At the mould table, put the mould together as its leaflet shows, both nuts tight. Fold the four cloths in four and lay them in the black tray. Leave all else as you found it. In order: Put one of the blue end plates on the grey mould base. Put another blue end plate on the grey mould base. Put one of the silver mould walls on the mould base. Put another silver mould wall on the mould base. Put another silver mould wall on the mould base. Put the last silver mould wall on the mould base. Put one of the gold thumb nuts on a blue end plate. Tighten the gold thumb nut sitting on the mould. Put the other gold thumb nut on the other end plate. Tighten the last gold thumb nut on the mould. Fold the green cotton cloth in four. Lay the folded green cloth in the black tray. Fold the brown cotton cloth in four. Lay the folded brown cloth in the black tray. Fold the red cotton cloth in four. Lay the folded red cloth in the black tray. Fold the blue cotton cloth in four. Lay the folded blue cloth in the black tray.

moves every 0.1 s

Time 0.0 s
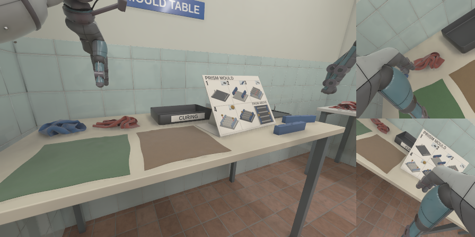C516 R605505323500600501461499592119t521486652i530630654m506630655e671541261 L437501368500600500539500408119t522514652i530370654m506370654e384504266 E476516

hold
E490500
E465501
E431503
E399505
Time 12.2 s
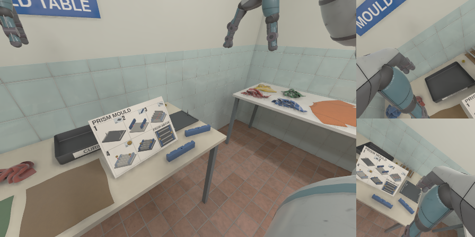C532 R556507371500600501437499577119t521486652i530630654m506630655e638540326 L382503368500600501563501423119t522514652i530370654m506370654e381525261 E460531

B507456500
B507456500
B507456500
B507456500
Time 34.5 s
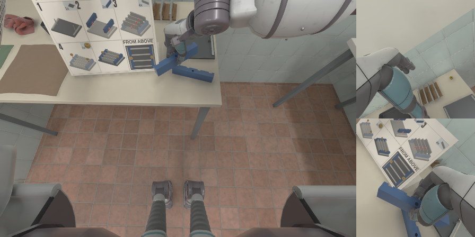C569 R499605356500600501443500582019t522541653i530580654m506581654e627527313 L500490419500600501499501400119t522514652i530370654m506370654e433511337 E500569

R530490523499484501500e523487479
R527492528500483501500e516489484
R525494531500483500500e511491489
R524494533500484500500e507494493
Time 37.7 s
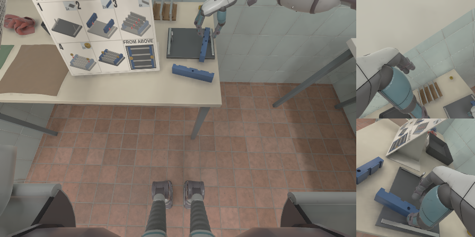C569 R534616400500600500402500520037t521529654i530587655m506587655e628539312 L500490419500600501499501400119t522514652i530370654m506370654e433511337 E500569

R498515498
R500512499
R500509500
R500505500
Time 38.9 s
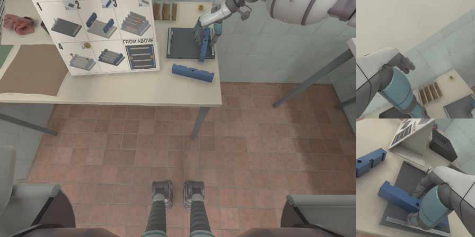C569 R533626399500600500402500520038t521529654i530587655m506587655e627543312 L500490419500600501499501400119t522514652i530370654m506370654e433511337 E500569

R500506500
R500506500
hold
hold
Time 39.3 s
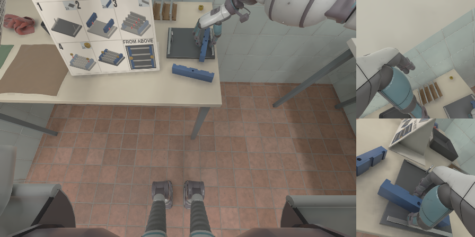C569 R533627400500600500402500520037t522530653i530587655m506587655e627544312 L500490419500600501499501400119t522514652i530370654m506370654e433511337 E500569

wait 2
Rt500504500i500498500m500498500
Rt500507500i500495500m500494500
Ri500495500
Rt500505500i500495500m500494500
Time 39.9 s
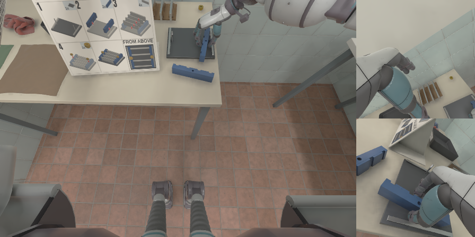C569 R533627400500600500402500520026t522536653i530583655m506583655e627544312 L500490419500600501499501400119t522514652i530370654m506370654e433511337 E500569

Rt500505500i500499500m500499500
hold
Rt500505500
Rt500504499i499495499m500496499
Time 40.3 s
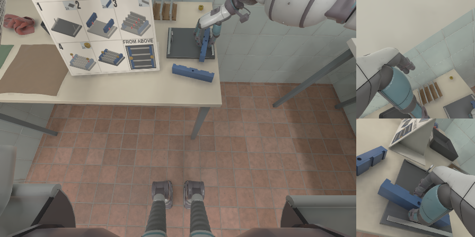C569 R533627400500600500402500520023t522539654i530583655m506583655e627544312 L500490419500600501499501400119t522514652i530370654m506370654e433511337 E500569

Rt501513496i499488497m500492498
Rt502522492i499482495m500489496
Rt502525491i500481494m501489496
R501500500t502526491m501489496
hold
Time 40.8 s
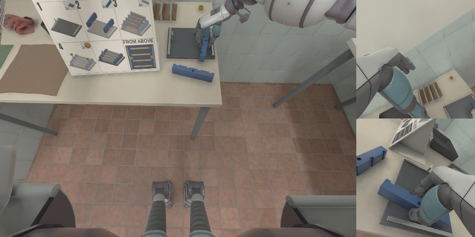C569 R533627400500600500402500520019t522541653i530580655m506581655e627544312 L500490419500600501499501400119t522514652i530370654m506370654e433511337 E500569

hold
R501498499i499482494
R501497499
R501495500
R500493500
R500492500
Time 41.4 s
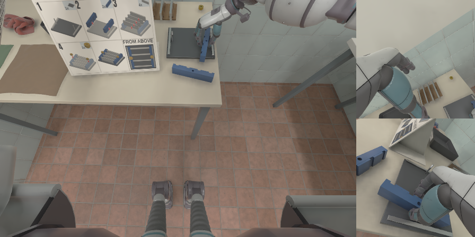C569 R533627399500600500402500520019t522540653i530580655m506580655e627544312 L500490419500600501499501400119t522514652i530370654m506370654e433511337 E500569

R499491500
R499490500
hold
R499492499
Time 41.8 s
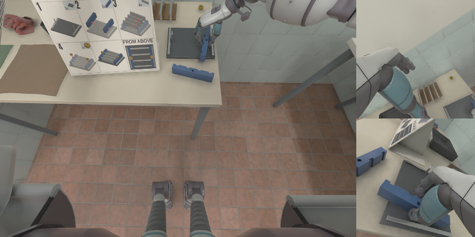C569 R533626399500600500402500520019t522540653i530580655m506580655e627544312 L500490419500600501499501400119t522514652i530370654m506370654e433511337 E500569

R499490499
hold
hold
hold
R500495500
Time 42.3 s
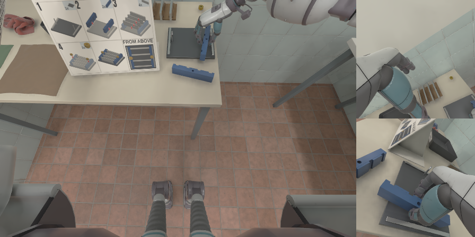C569 R533625399500600500402500520019t522540653i530580655m506580655e627543312 L500490419500600501499501400119t522514652i530370654m506370654e433511337 E500569

hold
hold
hold
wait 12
R500491499
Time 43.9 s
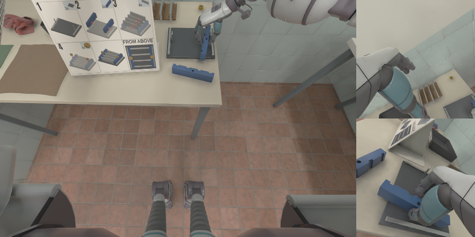C569 R533625399500600500402500520019t522540653i530580655m506580655e627543312 L500490419500600501499501400119t522514652i530370654m506370654e433511337 E500569

R500487499
R500482500
R499479500e501490500
R499477500e500488502
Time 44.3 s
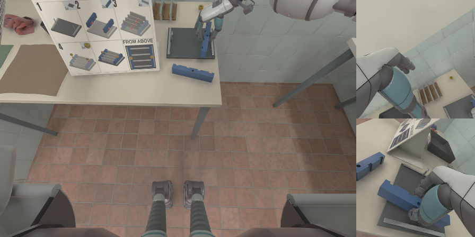C569 R533619400500600500402500520019t522540653i530579655m506580655e628541311 L500490419500600501499501400119t522514652i530370654m506370654e433511337 E500569

R499476500e502488499
R500477500e501491500
R501477502e500491501
R503480504499498500500e497493503
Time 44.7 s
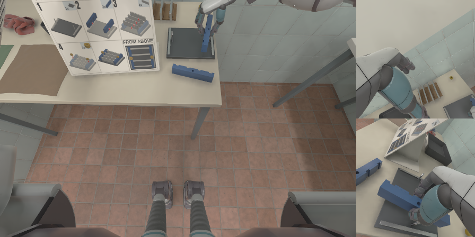C569 R533612401500600500402500520019t522540653i530579655m506580655e628538311 L500490419500600501499501400119t522514652i530370654m506370654e433511337 E500569

R505484506499496500500e495497505
R506485510499494501500e493499506
R507489511499494501500e491501507
R508490512499494500500e490500507
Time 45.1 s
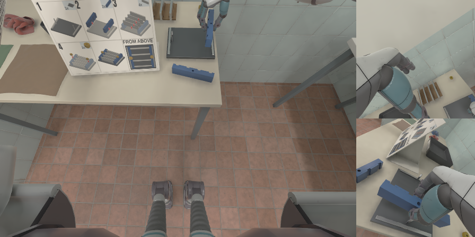C569 R536609404499600499401499512019t522540653i530579655m506580655e626538313 L500490419500600501499501400119t522514652i530370654m506370654e433511337 E500569

R507490511500494500500e490499508
R506492508500495500500e491500508
R505492507500496500500e492500507
R504490506500497500500e493498506
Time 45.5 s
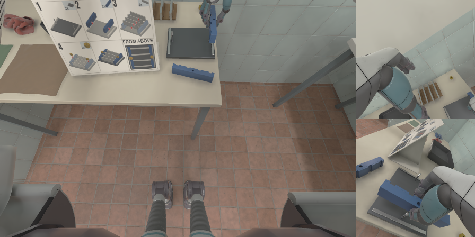C569 R538607408499600498400499505019t522540653i530579655m506580655e622538316 L500490418500600501499501400119t522514652i530370654m506370654e433511337 E500569

R503492503499497500500e494498504
Re496498503
R500495500
hold
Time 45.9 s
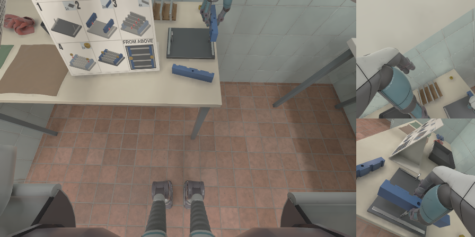C569 R539607409499600497400499503019t522540653i530579655m506580655e621539317 L500490419500600501499501400119t522514652i530370654m506370654e433511337 E500569

hold
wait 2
R500494499
R500493498
hold
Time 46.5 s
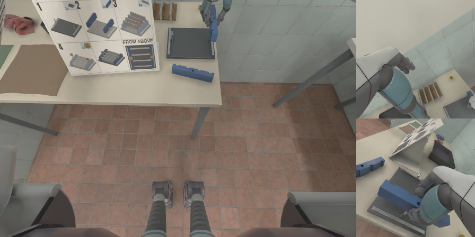C569 R539607409499600497400500503019t522540653i530579655m506580655e621538317 L500490419500600501499501400119t522514652i530370654m506370654e433511337 E500569

hold
hold
R500496499
R500498499501500500500
R499499499
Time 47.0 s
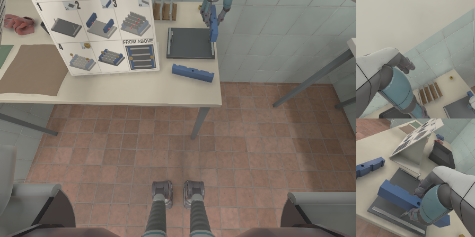C569 R539607409499600498400500503019t522540653i530579655m506580655e621539317 L500490419500600501499501400119t522514652i530370654m506370654e433511337 E500569

R499500499
R499500499
R499501499
R499501499501499500500
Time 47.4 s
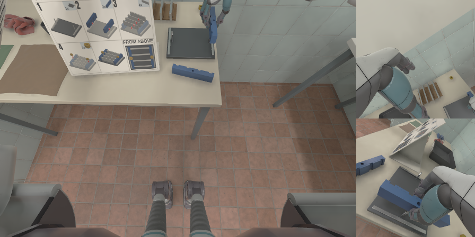C569 R539609409499600498400500503019t522540653i530579655m506580655e621540317 L500490419500600501499501400119t522514652i530370654m506370654e433511337 E500569

R499501499
R500501499
R500502499
R500502499e499500501
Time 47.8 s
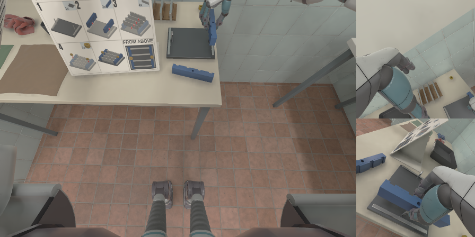C569 R539612409500600499400500503019t522540653i530579655m506580655e621541317 L500490419500600501499501400119t522514652i530370654m506370654e433511337 E500569

R499501499e499499501
R499500499e499499502
R500500499e500501501
R500500499e500501500
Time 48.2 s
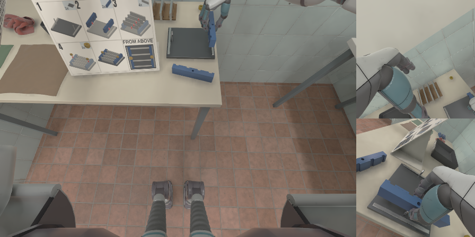C569 R539614409500600499400500503019t522540653i530579655m506580655e620542317 L500490419500600501499501400119t522514652i530370654m506370654e433511337 E500569

R500498499
R500497499
hold
R500496499
